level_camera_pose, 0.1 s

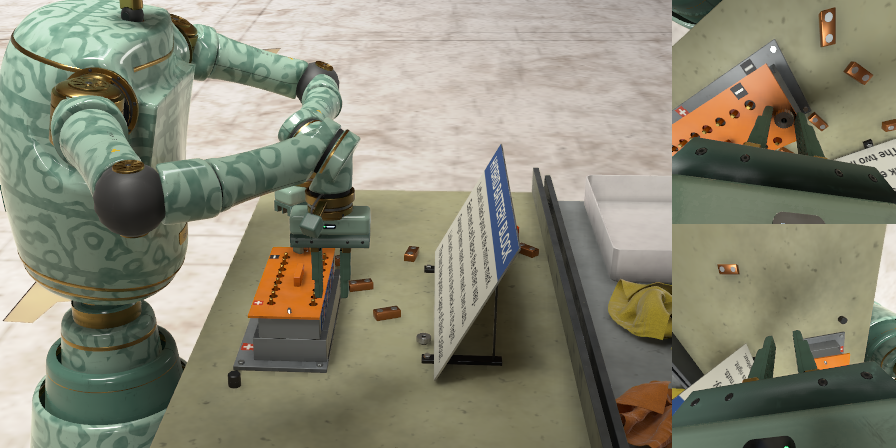R -18 661 1374, 0 100 1, -100 0 6, 26. L -67 768 1786, 0 100 -1, 74 1 67, 32. Base. Camera 875, -1 38 93, 100 2 0
R496665593500600501400500506026 L483692696500600499574501567032 B500500500

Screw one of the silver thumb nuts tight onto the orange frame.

L483692696499600499536501593032
